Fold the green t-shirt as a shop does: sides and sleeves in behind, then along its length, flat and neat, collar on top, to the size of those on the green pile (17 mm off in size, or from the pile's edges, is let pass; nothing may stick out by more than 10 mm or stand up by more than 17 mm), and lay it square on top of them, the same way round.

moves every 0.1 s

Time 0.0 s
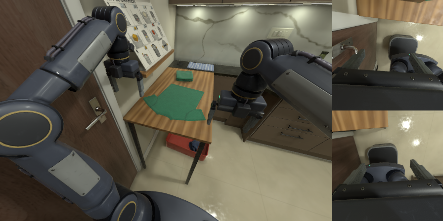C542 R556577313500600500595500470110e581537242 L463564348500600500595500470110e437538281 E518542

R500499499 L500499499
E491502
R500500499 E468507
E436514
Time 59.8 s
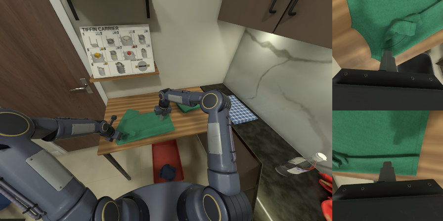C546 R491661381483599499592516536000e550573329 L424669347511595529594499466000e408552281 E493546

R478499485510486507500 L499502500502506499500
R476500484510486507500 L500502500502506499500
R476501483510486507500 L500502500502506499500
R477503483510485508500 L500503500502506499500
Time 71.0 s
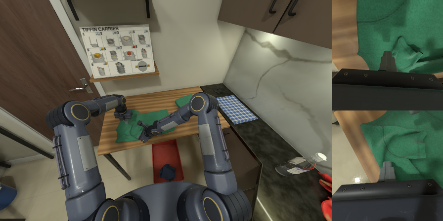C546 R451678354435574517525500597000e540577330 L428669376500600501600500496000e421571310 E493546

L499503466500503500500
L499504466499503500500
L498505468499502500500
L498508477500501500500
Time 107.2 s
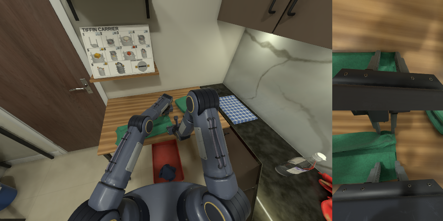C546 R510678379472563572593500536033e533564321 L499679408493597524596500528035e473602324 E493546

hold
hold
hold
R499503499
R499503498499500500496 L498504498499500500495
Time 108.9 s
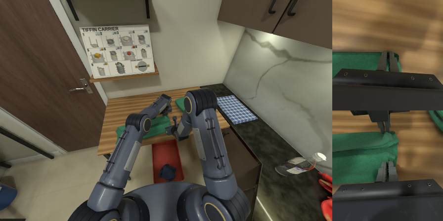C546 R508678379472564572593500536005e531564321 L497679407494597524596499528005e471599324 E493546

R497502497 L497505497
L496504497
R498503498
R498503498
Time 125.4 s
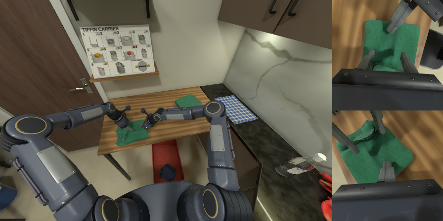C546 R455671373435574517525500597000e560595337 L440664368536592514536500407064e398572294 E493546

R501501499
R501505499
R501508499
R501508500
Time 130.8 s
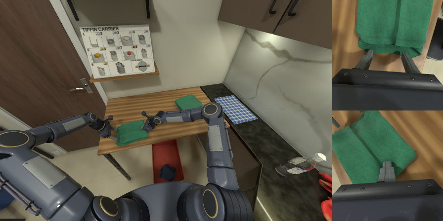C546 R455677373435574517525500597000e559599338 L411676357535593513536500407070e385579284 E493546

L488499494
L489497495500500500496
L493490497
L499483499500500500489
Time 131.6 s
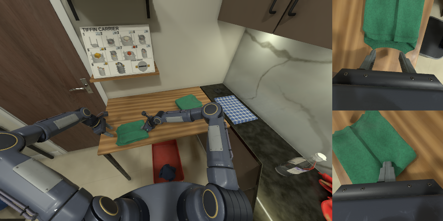C546 R455677373435574517525500597000e559599338 L409665357535593513536500407053e386573280 E493546

R501501499 L517482505
L518482505500500500497
L518482505
L516483504
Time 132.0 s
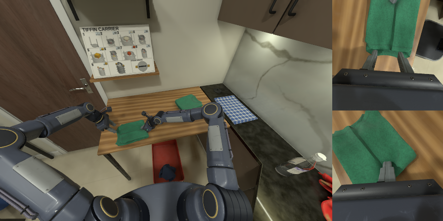C546 R455677373435574517525500597000e559599338 L416658359535593513536499407050e389569281 E493546

L510489503
hold
hold
hold
R502495499 L502499500500496501500
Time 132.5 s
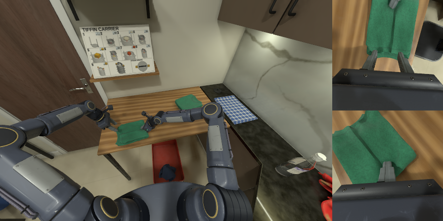C546 R455677373435574517525500597000e559599338 L417656360535593513536499407050e391568281 E493546

R503489498 L504499501499493502500
R507481497 L506498501498491502500
R510476496 L506499501498490502500
R512480493499502499500 L506498502498489503500
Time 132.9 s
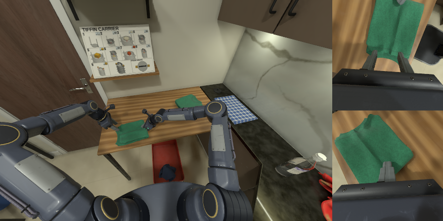C546 R458671372435574517526500597000e562593336 L419656361531594515548498412050e393565282 E493546

R513485489497504497500 L507498503498488503500
R515486486496506496500 L508499503497487503500
R517485484496507495500 L509500503497486503500
R519483483496508495500 L510499503497485503500
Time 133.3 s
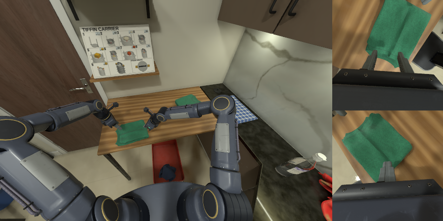C546 R464664367441579519534503594000e563581332 L422656362523596516564497423050e399562284 E493546

R521482481495509495500 L511499504497485503500
R524481480494509494500 L512500504497485503500
R524480479494509494500e508473480 L513500504497484504497
R525479477494510493500e509473478 L514500504497483504500
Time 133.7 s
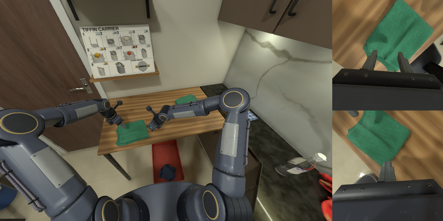C546 R474656359451585520547507588000e566567323 L427656364515598516581498441050e405559288 E493546

R526478476494511493500 L515501504497484504500
R526478476494511493500 L515501505497484503500
R527477475493511493500 L516501505497483503500
R527477475493511493500 L517502505497483504500
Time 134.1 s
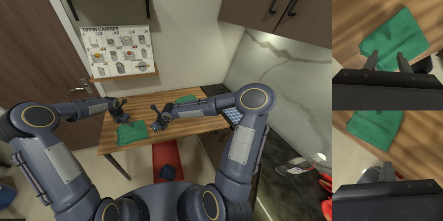C546 R485647349463591519562509578000e569555311 L433657367506599514593500463047e414558294 E493546

R528476475493511493500 L518502505496483504500
R528476475493511493500 L519502505496484503500
R527476475493511492500 L518502505497484503500
R526477475493511492500 L519503505497484504500
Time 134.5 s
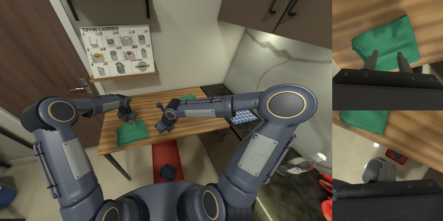C546 R497636338476596515576509565000e573546297 L441658369498600509599503487047e423558300 E493546

R525477475494510493500 L519503505497485504500
R526477476494510494500 L519503505497485503500
R524479477494510494500 L518503504498486502500
R522480478494509494500 L518503504498487503500
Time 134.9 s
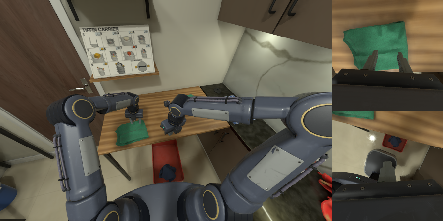C546 R508627328487599509586506551000e576540282 L449660372492600503599508510047e433561306 E493546

R521481480494508494500 L517503504497488503500
R519482482495508495500 L516503504498489502500e514511512
R518483483495508495500 L516503504498489502500e513511510
R515485484496507495500 L514502503498491502500
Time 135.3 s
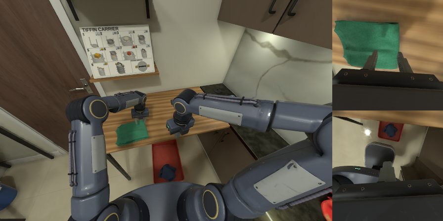C546 R517619320496600503592503540000e578538272 L456661374488599497595513527047e440565311 E493546

R513488487496505496500 L511502502499493502500
R507493492 L507501501500496501500
R503498496499501499500 L502500500500498500500
hold
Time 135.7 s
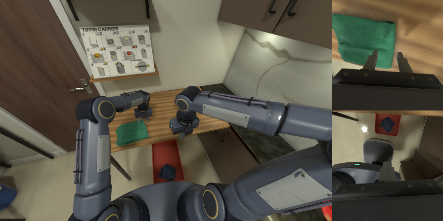C546 R520616317500600499594501535000e578537268 L460662375486599495593515534047e443567313 E493546

hold
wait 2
R499499499
L499499499
R499500499
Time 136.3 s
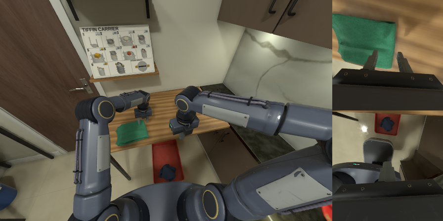C546 R520616317500600499594500535000e578537268 L459662375486599495593515534047e443567313 E493546

R499500499
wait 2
L499499499
L498499499 B500500499
L496499498 B500499497
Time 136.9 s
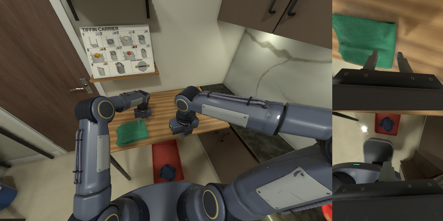C546 R520616317500600499594500535000e578537268 L459662375486599495593515534047e443567313 E493546

L494500498500499500500 B500499495
L492500497500498500500 B500499494
L491499497 B500498493
L489499496500498500500 B500498491
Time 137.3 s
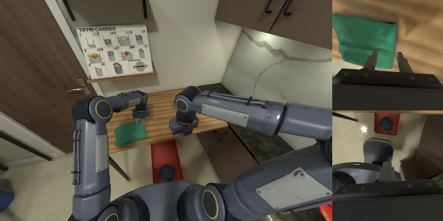C546 R520616317500600499594500535000e578537268 L456662374486599495592515535047e441566312 E493546

L488499495500498500500 B500498489
L486499495500498500500 B499497488
L484499495500497500500 B499496487
L483500493500497500500 B500496486
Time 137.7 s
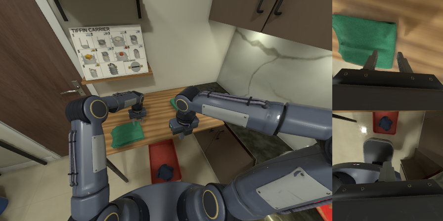C546 R520616317500600499594500535000e578537268 L450662373487599494591515539047e438565311 E493546

L482500493500497500500 B500497485
L481499493500497500500 B500497484
L479499491500497500500 B500496482
L479499491500496500500 B499495481
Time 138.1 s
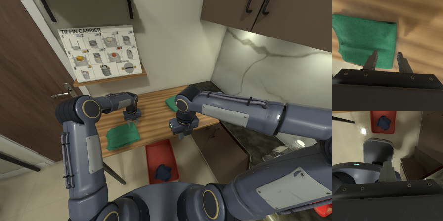C546 R520616317500600499594500535000e578537268 L442662370487599493589515543047e434563308 E493546

L477499490500496500500 B499495480
L477499490500496500500 B500495479
L475499489500496500500 B500495478
L475500488500496500500 B499495478
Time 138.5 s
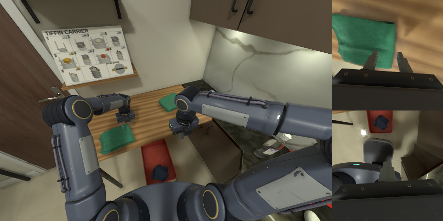C546 R520616317500600499594500535000e578537268 L431662366488599492586514548047e429561305 E493546

L475499487500495500500 B499495477
L475499487500495500500 B500495477
L474499486500495500500 B500494476
L473499485500495500500 B499494476
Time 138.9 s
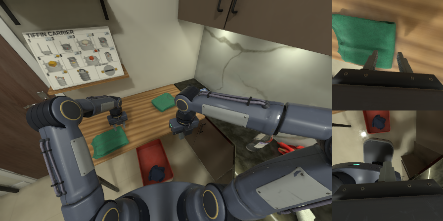C546 R520616317500600499594500535000e578537268 L420662360488599492583514554047e424559301 E493546

L473499484500495501500 B499494475
L475499484500496501500 B500494476
L475499484500496500500 B500494475
L475500484500495500500 B499495475
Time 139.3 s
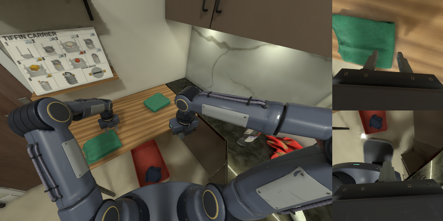C546 R520616317500600499594500535000e578537268 L409662354489599491579515560047e419557296 E493546

L475499483500495500500 B499495475
L475499482500495500500 B499494476
L476499482500495500500e487498488 B500494476
L478499482500495500500 B500494477
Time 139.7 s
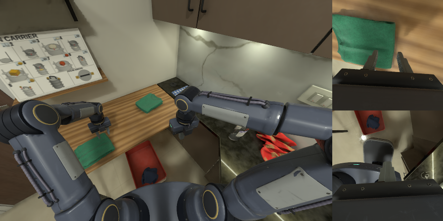C546 R520616317500600499594500535000e578537268 L398662347489599490574515566047e414555292 E493546

L478499483500496500500 B500495477
L479499483500496500500 B499495478
L479499482500496500500 B499495478
L481499482500496500500 B499495479
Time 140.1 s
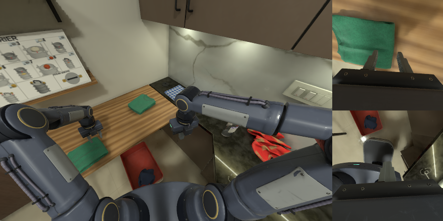C546 R520616317500600499594500535000e578537268 L388662339490599489570514570047e410554287 E493546

L482500483500496500500 B500495480
L483499484500496500500 B500495481
L484499484500496500500 B500496482
L486499485500497501500 B499496483
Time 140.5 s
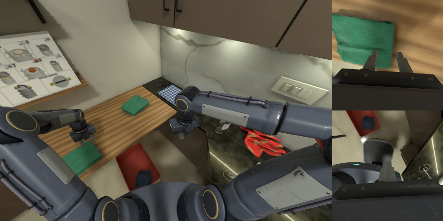C546 R520616317500600499594500535000e578537268 L381662333491599489565514574047e408553283 E493546

L486499486500497501500 B499496484
L488499487500497500500 B500497485
L489500487500497500500 B500497486
L490500489500498500500 B500497488
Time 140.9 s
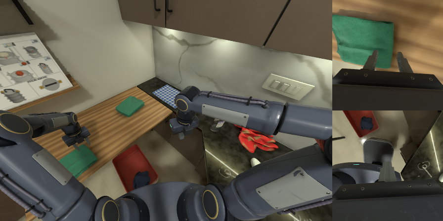C546 R520616317500600499594500535000e578537268 L375662327491599488562515577047e406553280 E493546

L492499490500498500500 B500498490
L493498492500498500500 B500498491
L494499493 B500498492
L496499494500499500500 B500498494
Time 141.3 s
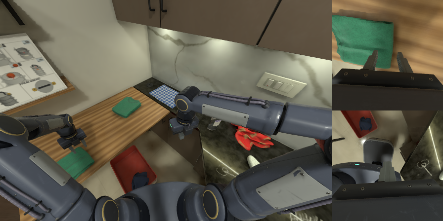C546 R520616317500600499594500535000e578537269 L372662324492599488560515579047e405553279 E493546

L497499495 B500499495
L498499496500499500500
L499499497 B500500498
L496500494500499500500
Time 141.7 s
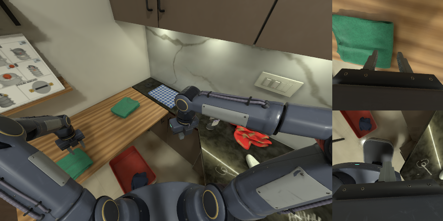C546 R520616317500600499594500535000e578537269 L370662322492599488559515579047e405552278 E493546

L495499492 B500500499
L496499492500498500500 B500500498
L497499492 B501499495
L497499491 B502499493
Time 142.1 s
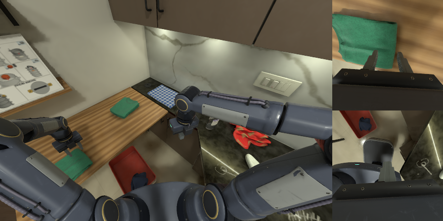C546 R520616317500600499594500535000e578537269 L368662319492599488557515581047e405552277 E493546

L497499490500499501500 B502499493
L495499489500498500500 B502500492
L494499486500497500500 B503500489
L493499484500497500500 B503499487
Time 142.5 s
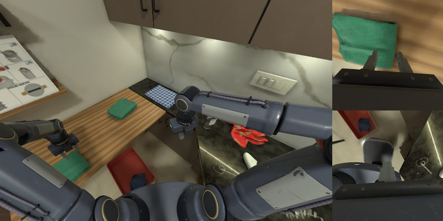C546 R520616317500600499594500535000e578537269 L366662315492599487555515582047e404551274 E493546

L493499483500497500500 B503499487
L493499481501497500500 B504499486
L492499480501497500500 B504499484
L492499479500497500500 B504498483
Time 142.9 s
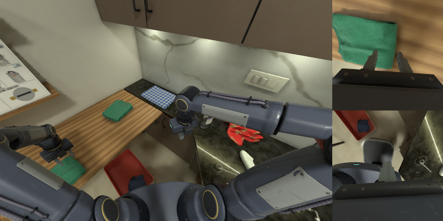C546 R520616317500600499594500535000e578537269 L362662307493599488551514585047e404550270 E493546

L491499476500496500500 B505498482
L491499475500496500500 B505499481
L491499474500496500500 B505499480
L491499472500496500500 B505498479
